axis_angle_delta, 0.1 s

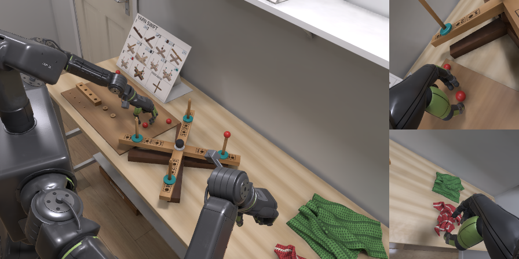R 460 -341 320, -1 0 -100, 100 -4 -1, 22, tips 15 21 124, 15 73 125, 7 44 74, -9 40 66, -21 39 59. L 461 382 41, 0 1 -100, -98 22 0, 36, tips 15 -21 125, 24 -72 125, 7 -73 125, -10 -40 66, -22 -39 59. Base. Camera 74 -659 1023, 39 63 -67, 89 -45 9

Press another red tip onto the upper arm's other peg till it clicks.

right position: 0.0 0.0 0.0; rotation: 1.00 0.08 0.02 0.1; gripper: 2.2; thumb: 0.1 0.0 0.0; index: 0.0 0.0 0.0; middle: 0.0 0.0 0.0; ring: 0.0 0.0 0.0; little: 0.0 0.0 -0.1
left position: -0.1 0.0 -0.3; rotation: 0.73 -0.57 -0.37 0.1; thumb: 0.0 0.0 0.0; index: 0.0 0.0 0.0; middle: 0.0 0.1 0.0; ring: 0.0 0.0 0.0; little: 0.0 0.0 0.0
base: 0.0 0.0 0.0
